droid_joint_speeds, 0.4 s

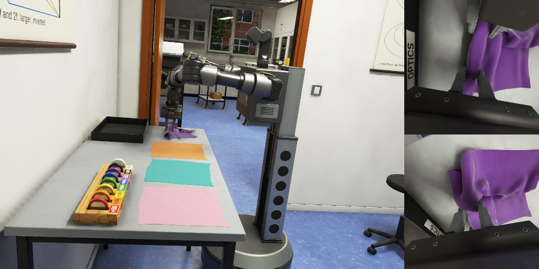R joints 105 17 -116 101 -53 9 88, 526 -74 41, 4 23 -97, -100 4 -3, 26. L joints 99 9 -106 92 -62 8 81, 530 14 39, 2 -22 -98, -100 5 -3, 25. Torso joints 689. Base. Camera 546 1766 464, -11 -96 -25, -99 9 9

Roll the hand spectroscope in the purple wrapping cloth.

[-0.08, -0.03, -0.04, -0.16, 0.04, -0.02, -0.12, 0.81, -0.07, -0.03, -0.05, -0.16, 0.06, -0.04, -0.13, 0.81, 0.000, 0.000, 0.000, 0.000]
